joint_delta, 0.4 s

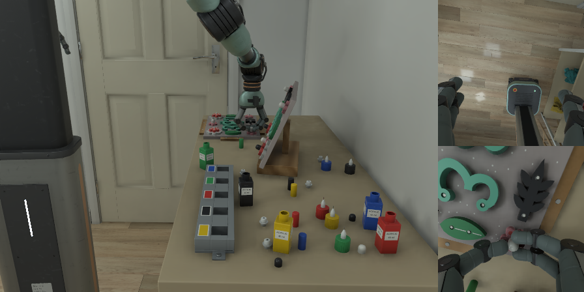R joints 0 39 57 43 -65 53, 354 -561 22, 0 0 -100, 26 -97 0, 3, tips 0 -11 129, 12 9 130, -12 9 131. L joints 35 -7 80 -6 -115 91, 579 187 287, 0 0 -100, 0 -100 0, 126, tips 0 75 145, 12 -74 147, -12 -74 147. Torso joints 930. Base. Camera -923 -377 420, 94 -5 -33, -6 -100 0

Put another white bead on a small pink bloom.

R501499498499501499515t500494501i500509500m500508500 B500500500
